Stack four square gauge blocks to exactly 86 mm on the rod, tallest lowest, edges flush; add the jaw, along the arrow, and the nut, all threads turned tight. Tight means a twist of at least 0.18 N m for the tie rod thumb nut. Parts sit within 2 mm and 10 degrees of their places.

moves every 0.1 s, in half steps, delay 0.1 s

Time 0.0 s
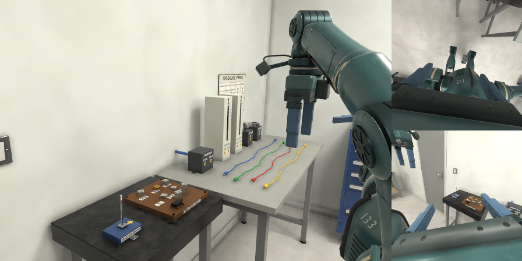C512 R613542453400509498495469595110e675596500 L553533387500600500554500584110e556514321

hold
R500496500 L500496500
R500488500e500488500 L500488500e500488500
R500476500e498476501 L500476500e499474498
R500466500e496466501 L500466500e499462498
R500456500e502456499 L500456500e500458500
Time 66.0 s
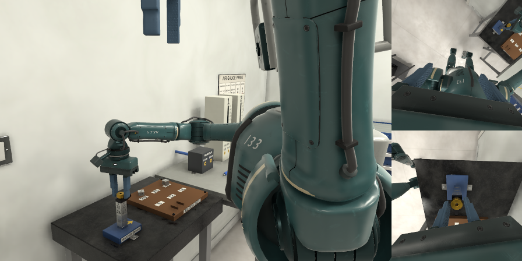C512 R441599452500600500401500510033e504553492 L487487357500600500514500599110e518468298

R500500500500432500500
R500500500500474500500
hold
R500500500500500500467
hold
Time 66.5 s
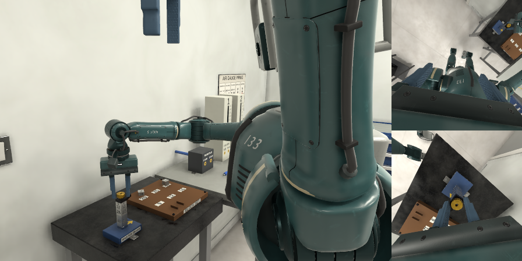C512 R441599452500600500405500469033e504552492 L487487357500600500514500599110e518468298

hold
hold
R500500500500508500500
R500500500500546500500
R500500500500588500500
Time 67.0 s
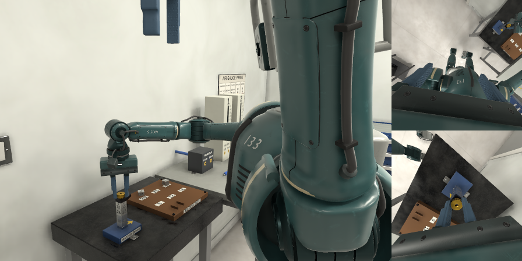C512 R441599452500600500403500475025e504553492 L487487357500600500514500599110e518468298

R500500500500610500500
R500500500500614500500
R500500500500616500500
R500500500500616500500
R500500500502614499500
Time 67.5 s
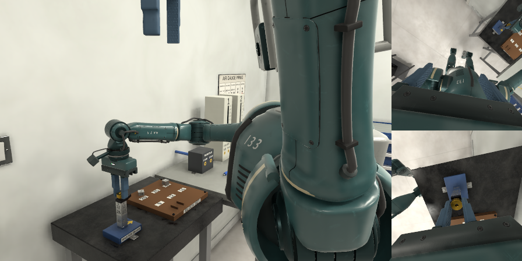C512 R441599452500600500420500560025e504554491 L487487357500600500514500599110e518468298

R500500500502614499500
R500500500500616500500
R501500502500616500500
R501500502502616499500
R500500500502614499500
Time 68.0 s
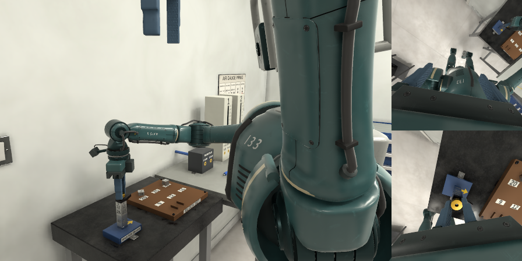C512 R441599452500600500511500599025e504556491 L487487357500600500514500599110e518468298

R500500500502614499500
R500500500502616499500
R500500500502616499500
R500500500502614499500
R500500500502614499500
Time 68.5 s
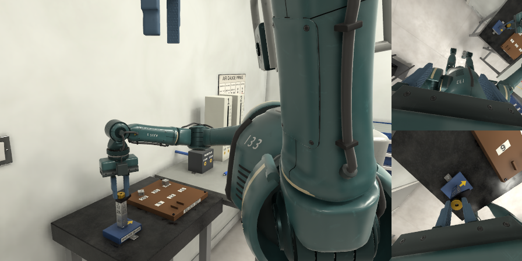C512 R441599452500600500595500530025e504559490 L487487357500600500514500599110e518468298

R500500500502614499500
R500500500502616499500
R500500500500608500500
R500500500500570500500
hold
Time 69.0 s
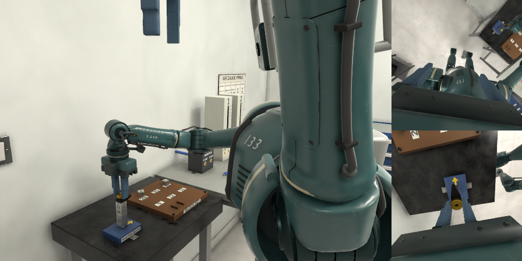C512 R441599452500600500578500437025e504562488 L487487357500600500514500599110e518468298

hold
R500500500500500500500
R500500500500500500510
R500500500500500500508
hold
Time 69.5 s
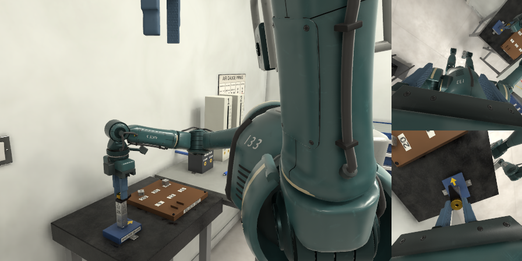C512 R441599452500600500574500433034e504562488 L487487357500600500514500599110e518468298

hold
R500500500500492500500
R500500500500454500500
R500500500500412500500
R500500500500390500500
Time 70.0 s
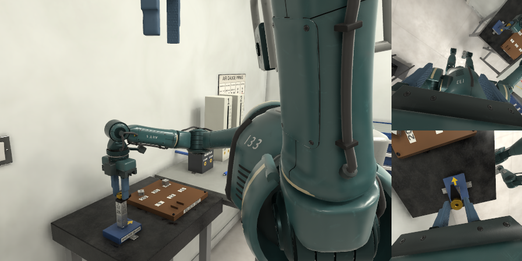C512 R441599452500600500592500460033e504561489 L487487357500600500514500599110e518468298

R500500500500384500500
R501500502500384500500
R501500502500384500500
R500500500498386501500
R499500498497386499500
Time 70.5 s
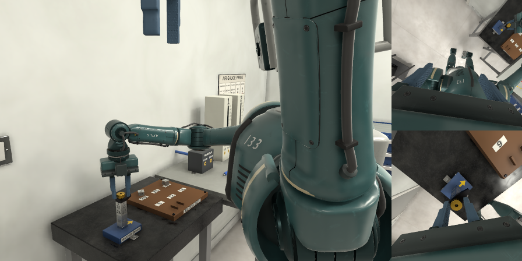C512 R441599452499600500581500559033e504558490 L487487357500600500514500599110e518468298

R500500500499384498500
R500500500500384500500
R500500500500384500500
R500498500498386501500
R500500500498386501500
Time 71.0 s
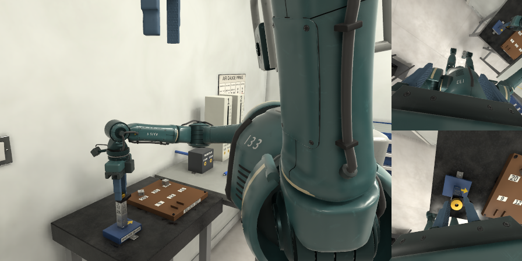C512 R441599452500600500499500600033e504556491 L487487357500600500514500599110e518468298

R500500500500386500500
R500500500500384500500
R500500500500386500500
R500500500500386500500
R500500500500386500500
